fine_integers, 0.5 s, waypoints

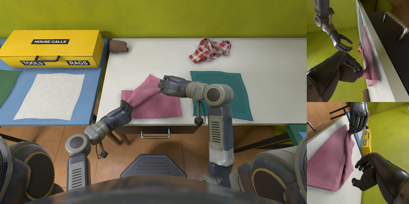R 436 -73 880, 62 5 -78, 7 99 12, 32, tips 14 23 123, 22 70 125, 4 70 125, -12 70 122, -28 73 109. L 364 124 838, 87 -3 -49, -10 97 -23, 0, tips 15 -39 124, 22 -53 126, 4 -51 126, -13 -47 122, -28 -49 109. Base. Head 0 62. Camera 95 0 1400, 47 0 -88, 0 -100 0
43588,-7321,87999,1382,24717,1177,3240,1382,2277,12340,2168,7018,12540,406,7018,12496,-1243,7039,12176,-2756,7285,10941,36363,12375,83794,-2436,20792,-1838,0,1473,-3908,12448,2185,-5295,12615,390,-5107,12579,-1256,-4686,12166,-2791,-4882,10937,0,0,0,-13,10826

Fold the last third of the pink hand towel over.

48592,-4328,86999,-1965,27375,745,3229,1333,2269,12320,2165,7027,12538,386,6955,12515,-1241,7061,12181,-2751,7256,10932,36363,12375,83794,-2434,20786,-1845,0,1877,-6787,11096,1941,-3518,11811,439,-4331,12143,-1254,-4659,12164,-2767,-4956,10935,20,-44,-2,-14,10811
